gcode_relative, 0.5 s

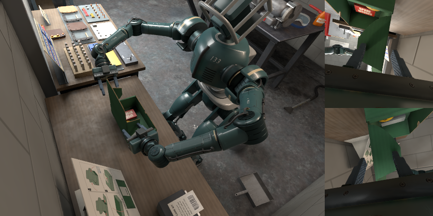R 543 -114 935, 7 90 -43, -100 7 -1, 58. L 542 123 936, 7 -90 -42, 100 8 -1, 56. Base. Camera 740 542 1647, -40 -50 -77, -86 49 13

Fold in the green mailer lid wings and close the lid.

T1 G91 G1 X-0.9 Y31.5 Z0.4 A0.0 B0.2 C4.2 S27.6
T2 G91 G1 X-0.8 Y-32.0 Z-0.5 A0.1 B-0.1 C-3.9 S27.5
